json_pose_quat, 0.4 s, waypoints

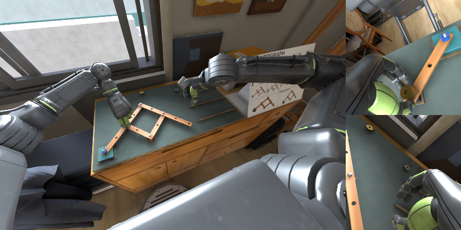R 417 -239 135, 0 0 -100, 100 -1 0, 30, tips 15 24 124, 24 69 126, 6 69 125, -10 41 66, -21 39 59. L 461 68 59, 0 0 -100, 96 29 0, 24, tips 15 -26 124, 24 -66 125, 6 -64 125, -10 -43 56, -22 -41 51. Base. Head -21 51. Camera 94 -29 495, 58 -23 -78, -36 -93 0
{"right": {"position": [0.417, -0.239, 0.135], "rotation": [0.001, 0.710, 0.704, 0.001], "gripper": 0.030, "thumb": [0.015, 0.024, 0.124], "index": [0.024, 0.069, 0.126], "middle": [0.006, 0.069, 0.125], "ring": [-0.010, 0.041, 0.066], "little": [-0.021, 0.039, 0.059]}, "left": {"position": [0.461, 0.068, 0.059], "rotation": [0.001, -0.594, -0.805, 0.001], "gripper": 0.024, "thumb": [0.015, -0.026, 0.124], "index": [0.024, -0.066, 0.125], "middle": [0.006, -0.064, 0.125], "ring": [-0.010, -0.043, 0.056], "little": [-0.022, -0.041, 0.051]}, "base": [0.000, 0.000, 0.000], "head": [-0.372, 0.890]}

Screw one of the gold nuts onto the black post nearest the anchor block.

{"right": {"position": [0.417, -0.238, 0.135]}, "left": {"position": [0.462, 0.068, 0.059], "rotation": [0.001, -0.302, -0.953, 0.000], "gripper": 0.030, "thumb": [0.015, -0.024, 0.124], "index": [0.024, -0.069, 0.125], "middle": [0.006, -0.068, 0.125], "ring": [-0.010, -0.043, 0.057], "little": [-0.022, -0.041, 0.053]}, "head": [-0.370, 0.891]}
